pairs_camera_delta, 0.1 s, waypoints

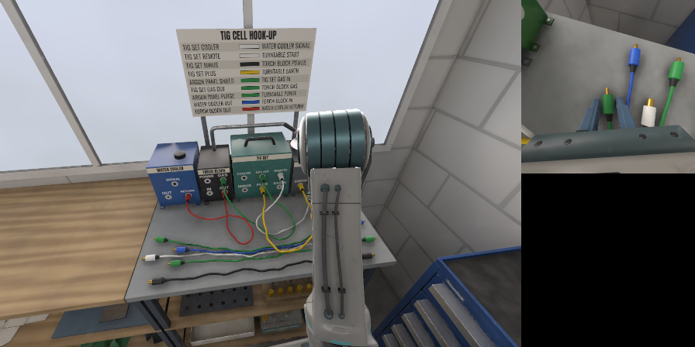R 277 181 820, 42 53 73, 54 50 -67, 26. Base. Head -11 37. Camera 654, 0 -80 -60

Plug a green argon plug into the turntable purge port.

position x=+0 y=+1 z=+1 rotation rx=+0.0 ry=-0.5 rz=-0.1 | head pan=+0.6 tilt=+0.5
